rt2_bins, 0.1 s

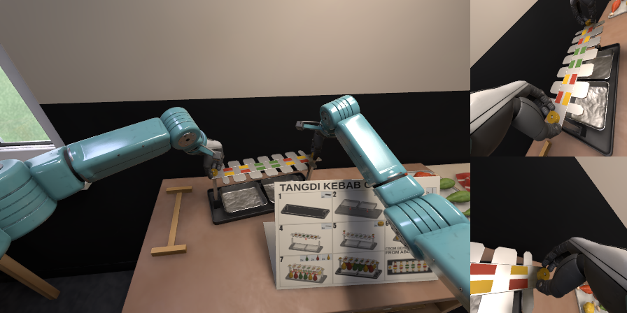R 663 -346 179, -1 0 -100, 88 -47 -1, 27, tips 15 26 124, 24 67 125, 7 68 125. L 606 14 179, -1 0 -100, -90 43 1, 27, tips 15 -26 124, 24 -68 125, 6 -67 125. Base. Head -6 36. Camera 153 -8 563, 80 -8 -59, -10 -99 0

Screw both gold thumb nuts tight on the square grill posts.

0 128 129 128 128 128 171 183 128 128 128 128 128 128 128 128 128 128 128 128 128 127 170 183 128 128 128 128 128 128 128 127 129 128 128 128 128 128
